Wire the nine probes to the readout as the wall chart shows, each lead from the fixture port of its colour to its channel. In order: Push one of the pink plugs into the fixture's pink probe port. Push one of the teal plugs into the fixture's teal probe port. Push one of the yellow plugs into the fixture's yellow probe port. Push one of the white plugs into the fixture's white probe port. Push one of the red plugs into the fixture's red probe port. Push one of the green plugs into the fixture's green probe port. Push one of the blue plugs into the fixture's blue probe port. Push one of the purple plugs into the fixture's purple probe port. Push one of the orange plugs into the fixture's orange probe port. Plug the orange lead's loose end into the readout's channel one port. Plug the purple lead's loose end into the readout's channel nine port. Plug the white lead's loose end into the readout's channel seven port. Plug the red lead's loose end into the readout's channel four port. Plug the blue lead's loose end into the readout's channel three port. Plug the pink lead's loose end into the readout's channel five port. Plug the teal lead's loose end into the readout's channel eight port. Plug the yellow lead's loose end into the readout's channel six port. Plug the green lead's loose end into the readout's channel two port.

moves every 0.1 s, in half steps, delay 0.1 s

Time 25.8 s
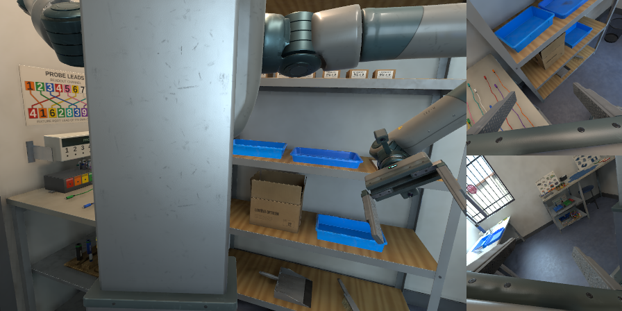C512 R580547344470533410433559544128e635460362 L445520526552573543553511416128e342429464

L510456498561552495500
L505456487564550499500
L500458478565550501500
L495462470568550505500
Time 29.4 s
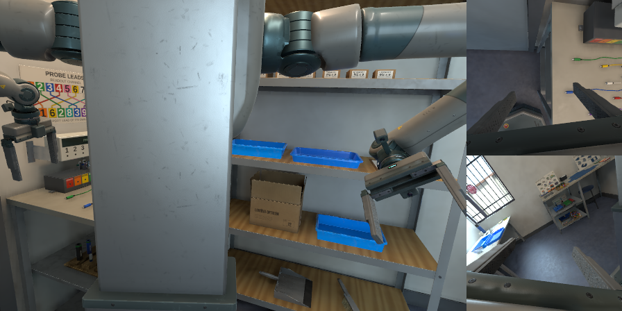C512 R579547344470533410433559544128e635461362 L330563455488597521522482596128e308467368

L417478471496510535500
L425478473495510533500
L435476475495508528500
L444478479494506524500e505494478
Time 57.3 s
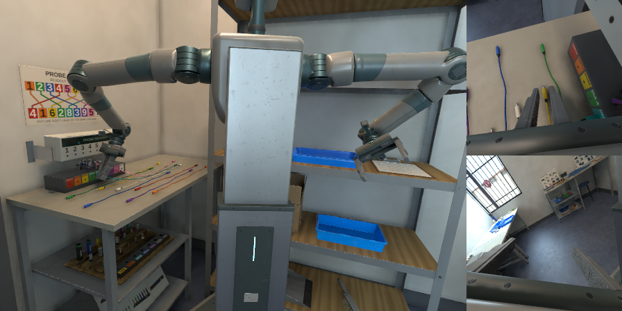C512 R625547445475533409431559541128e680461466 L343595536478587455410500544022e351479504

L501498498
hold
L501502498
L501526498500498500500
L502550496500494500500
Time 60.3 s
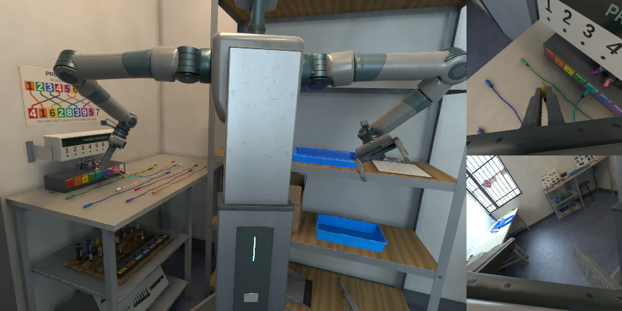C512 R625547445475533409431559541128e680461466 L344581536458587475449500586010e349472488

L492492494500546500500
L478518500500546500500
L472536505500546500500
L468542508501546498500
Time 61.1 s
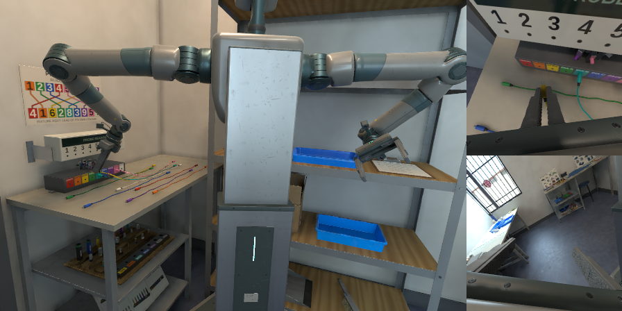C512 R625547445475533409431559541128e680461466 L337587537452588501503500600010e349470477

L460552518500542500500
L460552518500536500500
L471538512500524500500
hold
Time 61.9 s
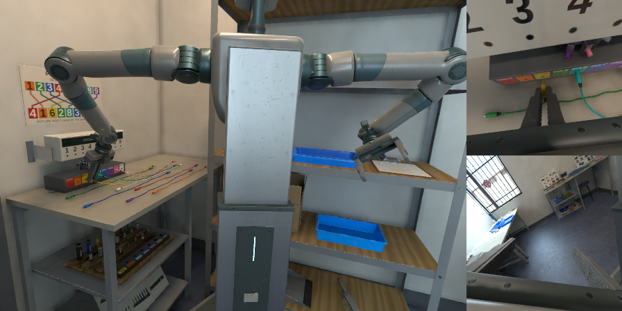C512 R625547445475533409431559541128e680461466 L328599541455588516534500594010e349472480

hold
L502498501
hold
L502498501
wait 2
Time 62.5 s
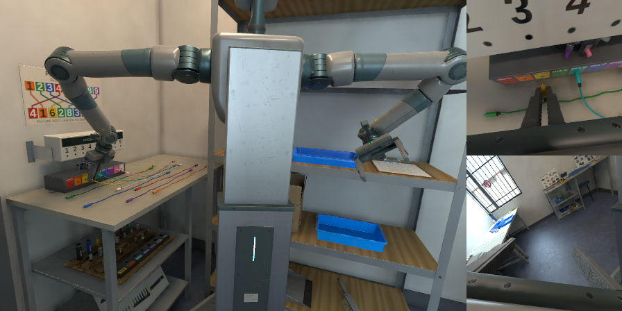C512 R625547445475533409431559541128e680461466 L328599541455588516534500594010e349472480

L493498501
L483498504
L475498507
L472498510
L469498511
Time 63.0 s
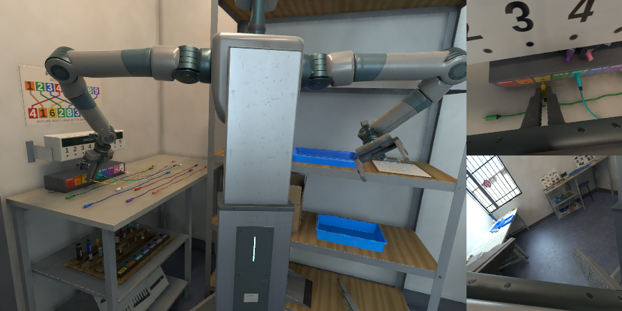C512 R625547445475533409431559541128e680461466 L326599542455588516534500594010e349472480

L468498510
L470498509
hold
hold
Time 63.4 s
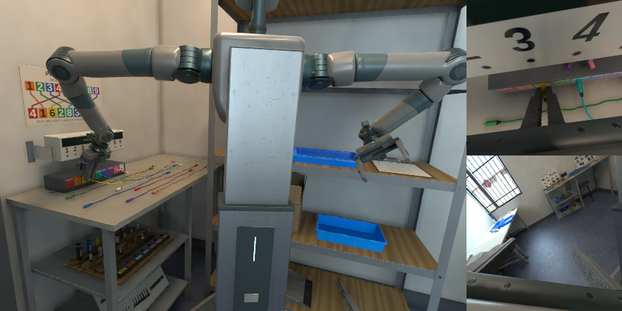C512 R625547445475533409430559541128e680461466 L323599543457589515534500594010e349472481

hold
L491498501
L501498498
L503498497503498503500
hold
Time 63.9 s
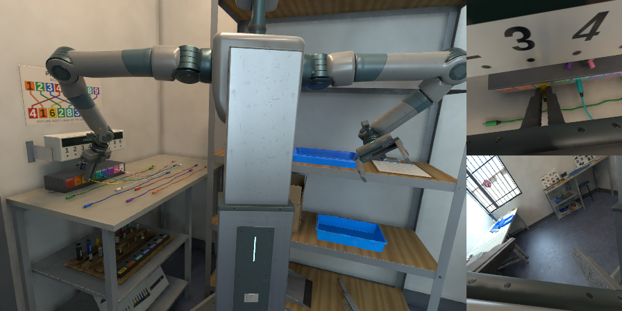C512 R625547445475533409431559541128e680461466 L323599543456588516534500594010e349472481

hold
hold
hold
hold
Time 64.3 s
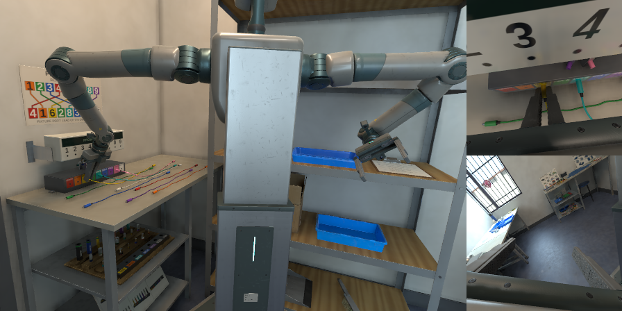C512 R625547445475533409431559541128e680461466 L323599543455588516533500594010e349472481

L503498497500500500512
hold
hold
hold
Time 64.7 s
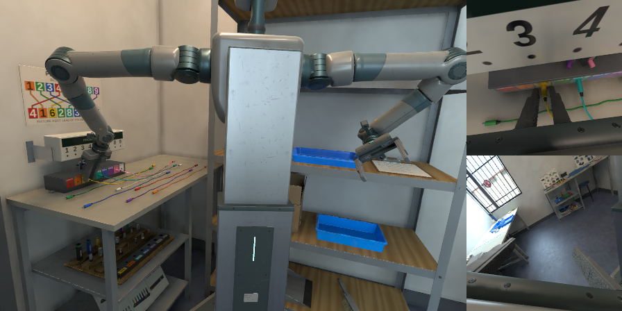C512 R625547445475533409431559541128e680461466 L323599543455588516533500594022e349472480

L505486498
L515462495
L525448491500492500500e503486458
L534446486500480500500
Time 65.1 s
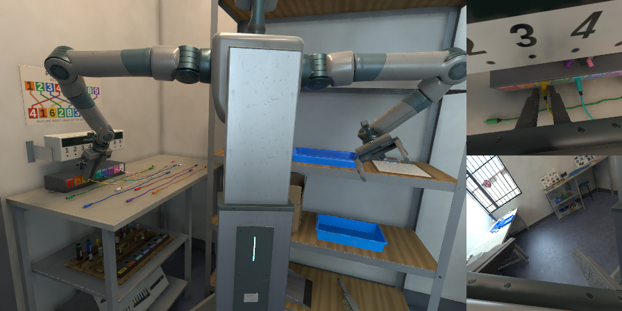C512 R625547445475533409431559541128e680461466 L324597543455588516533500594022e349471479

L539460486500468500500
L538472488500460500500
L536484491500458500500
L534490492499456502500
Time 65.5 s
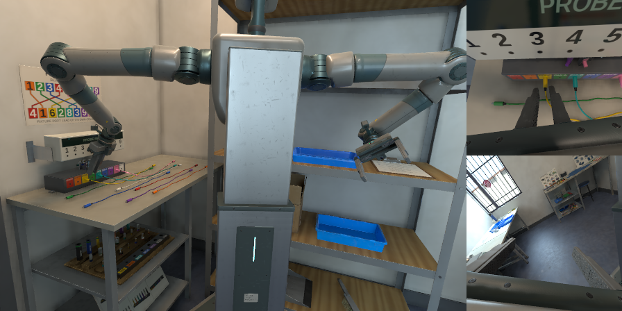C512 R625547445475533409431559541128e680461465 L331588541453588509518499598022e349470475

L532494492499456502500
L534496492499456502500
L532496490499456502500
L534498491500456500500
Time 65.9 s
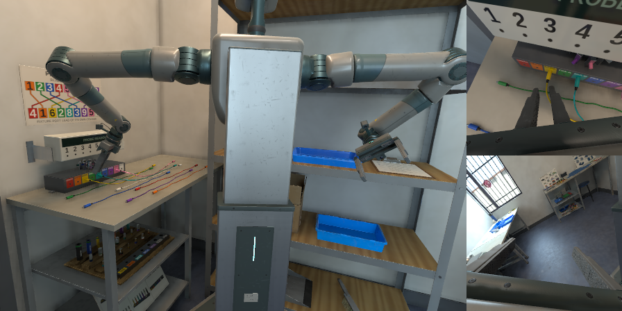C512 R625547445475533409431559541128e680461465 L336587539452588496491499600022e349472481

L532500490500456500500e500508546
L532502492500456500500e500504546
L532502492497456501500
L532502492497456501500
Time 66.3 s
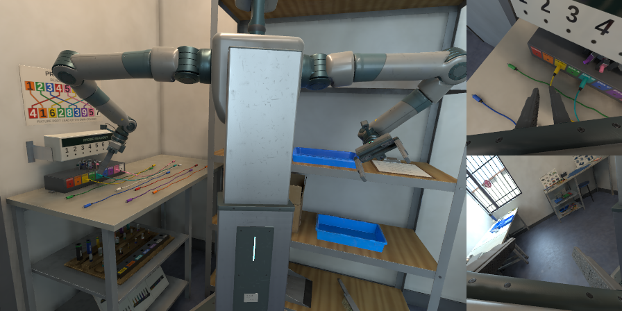C512 R625547445475533409431559541128e680461466 L342587538455588483464499593022e349474489

L532502492497456501500
L534504492500456500500
L535506493500456500500
L534506492500456500500
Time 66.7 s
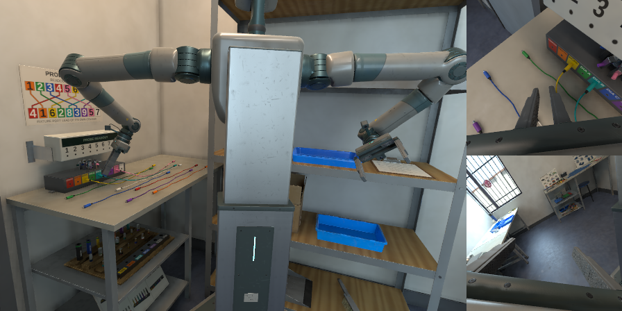C512 R625547445475533409431559541128e680461466 L348588537461587471440500580022e350475496

L535506495500456500500
L535508493500456500500
L539510495498456499500
L539512495497456501500
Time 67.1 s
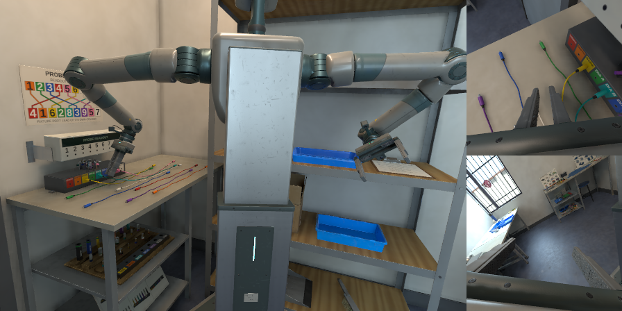C512 R625547445475533409431559541128e680461466 L354590536470587461421500561022e351477501

L541518496497458501500
L541528496500460500500
L534526497500470500500
L520516498500482500500
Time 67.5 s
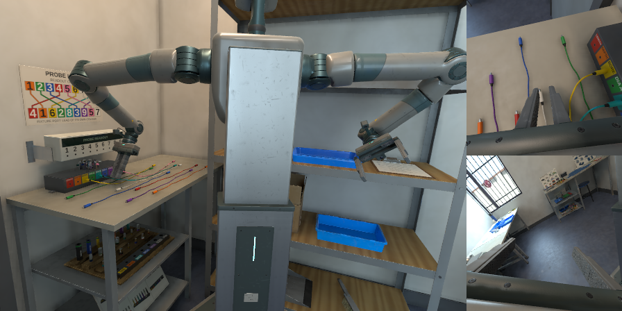C512 R625547445475533409431559541128e680461466 L361593536481586454408500538022e352479507

hold
hold
hold
hold
hold
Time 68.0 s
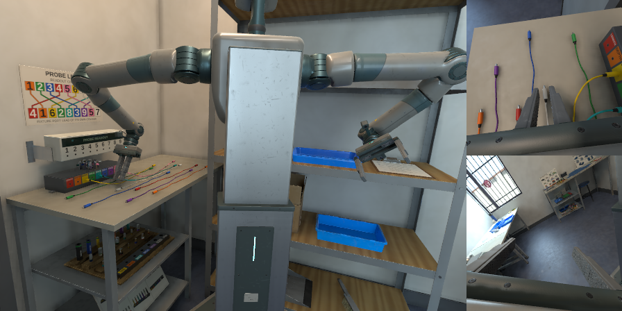C512 R625547445475533409431559541128e680461466 L364595536485586452405500531022e353481508

L499500497
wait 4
L502526496
L503550497502498501500
L504562495e512520533
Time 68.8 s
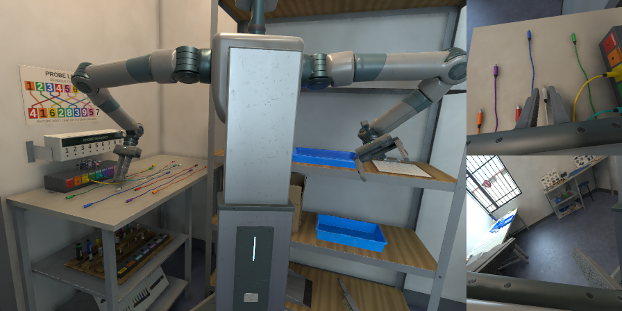C512 R625547445475533409431559541128e680461466 L364596536485586452405500531022e353481509

L501552498e511520526
L501532498e507512518
hold
hold
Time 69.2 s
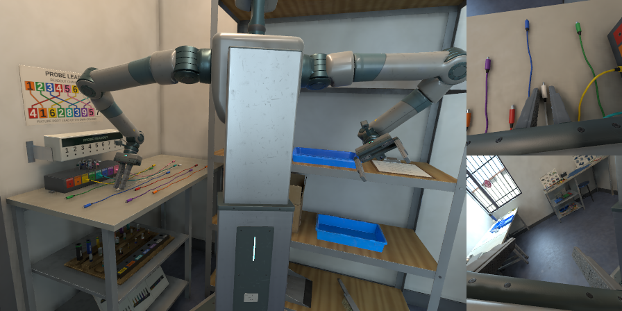C512 R625547445475533409431559541128e680461466 L364606535485587452405500530022e355485514

hold
hold
L501500498501500498478
hold
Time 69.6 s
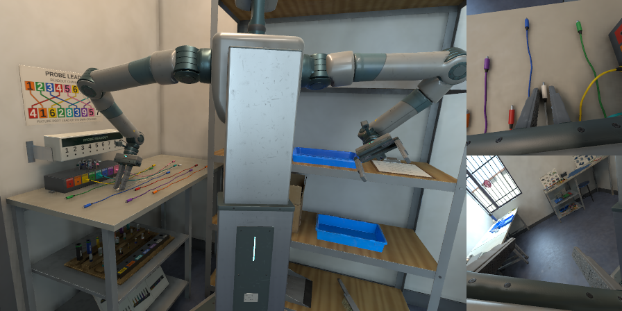C512 R625547445475533409431559541128e680461466 L364607535485587453405500530022e355485514

hold
hold
hold
hold
L496474514499512502500
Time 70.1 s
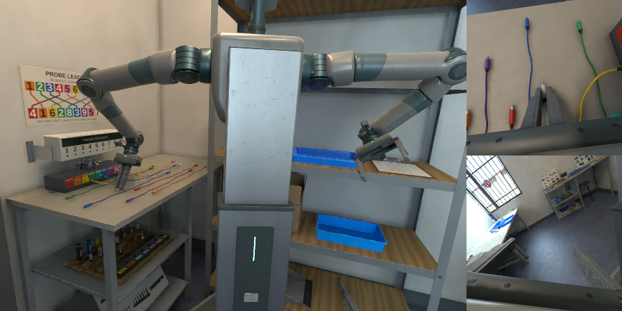C512 R625547445475533409431559541128e680461466 L364607535486587453405500530010e355485514

L494450530499524502500
L493442547499536502500
L490452554499540502500
L490464559500544500500
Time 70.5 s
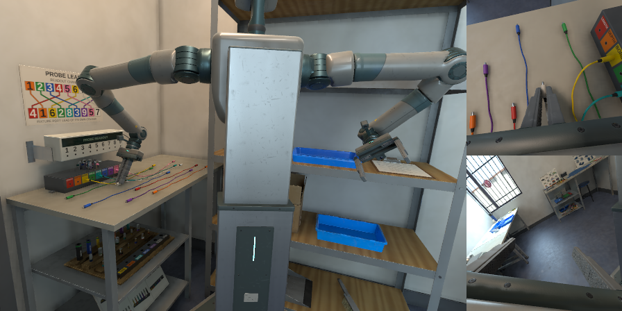C512 R625547445475533409431559541128e680461466 L363599541478587455410500544010e354483514

L490472561500546500500
L490478559500546500500
L489482556500546500500
L490486554500546500500
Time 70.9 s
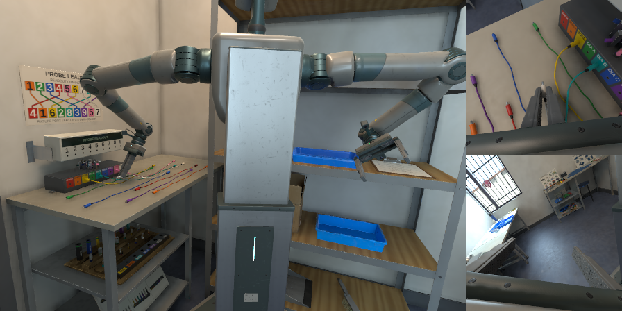C512 R625547445475533409431559541128e680461466 L361595552466587463426500567010e355481518

L490488554500546500500
L489490556502546501500e507494520
L489490556502546501500e507492520
L490492554500546500500
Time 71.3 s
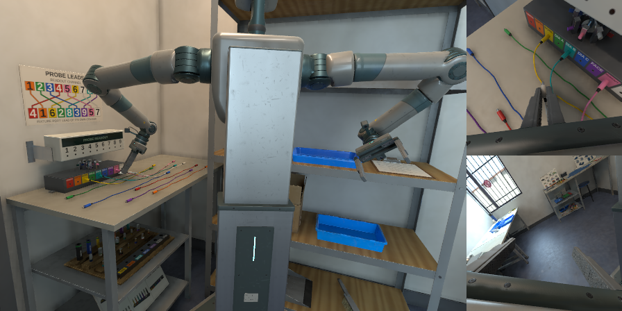C512 R625547445475533409431559541128e680461466 L359593562457587474448500585010e356481521

L492492555501546498500
L490496554500544500500
L489496556500544500500
L489498558500546500500
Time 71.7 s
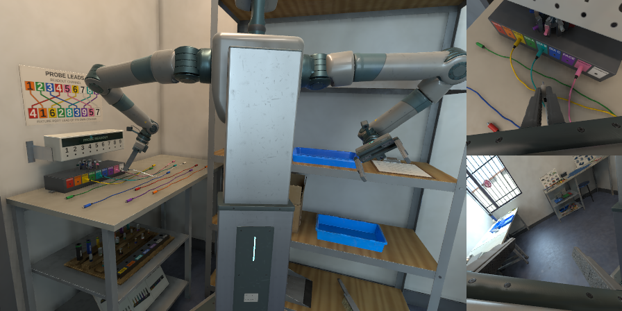C512 R625547445475533409431559541128e680461466 L358592571453587485470500595010e357480523

L488498560503546499500
L487502562503546499500
L484504563503546499500
L484510565500546500500
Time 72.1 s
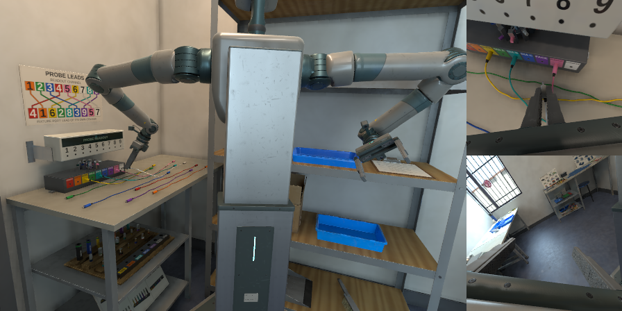C512 R625547445475533409431559541128e680461466 L355592583451587500501500600010e357480524

L479516565500544500500e506498516
L472526562500540500500
L469534554500534500500
L475526533502522501500
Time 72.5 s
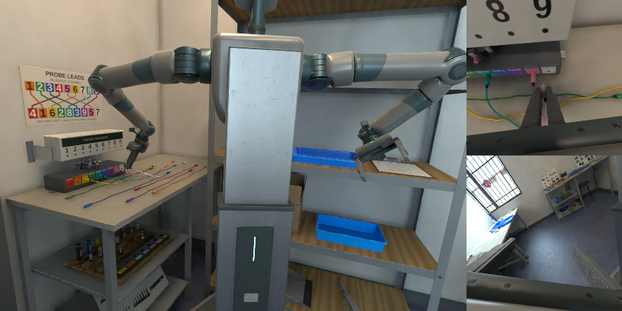C512 R625547445475533409431559541128e680461466 L351596595453587513527501596010e359480527

hold
hold
hold
L500498500
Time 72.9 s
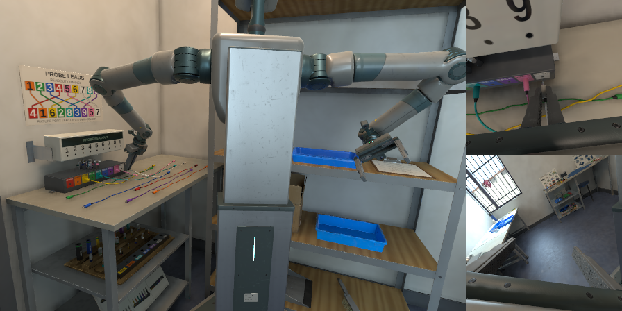C512 R625547445475533409431559541128e680461466 L348599598453587517534500594010e359481528

hold
hold
L501498498
L499498497
L494498500499500497500
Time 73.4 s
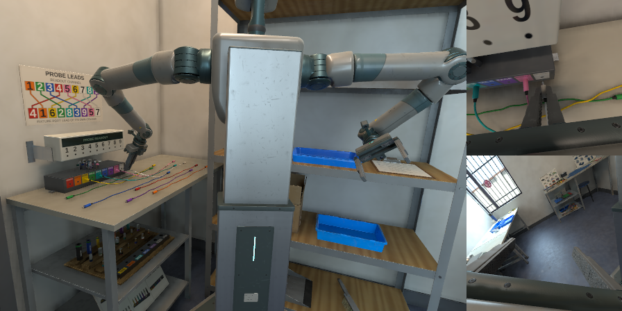C512 R625547445475533409431559541128e680461466 L348599598453587517534500594010e359481528

L486498503
L477498508
L472498510
L470498509
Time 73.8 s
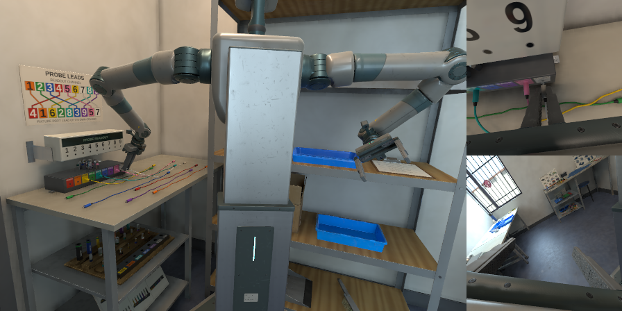C512 R625547445475533409431559541128e680461466 L346599599454588516534500594010e359481528

L468500508
L470500509
hold
hold
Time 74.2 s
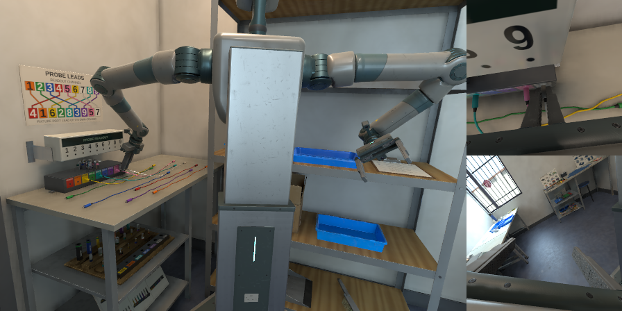C512 R625547445475533409430559541128e680461466 L343599600456588515534501594010e360481529

hold
L493500501
L503498497
hold
L503498497
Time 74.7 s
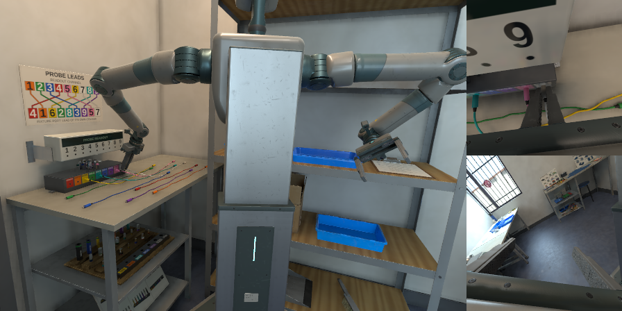C512 R625547445475533409431559541128e680461466 L343599600455588516534500594010e360481529

hold
hold
L503498497
L503498497500500500511
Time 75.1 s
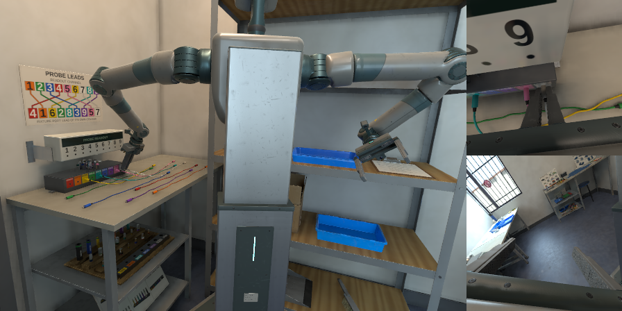C512 R625547445475533409431559541128e680461466 L343599600454587516534500594010e359481528

hold
hold
hold
L501494498
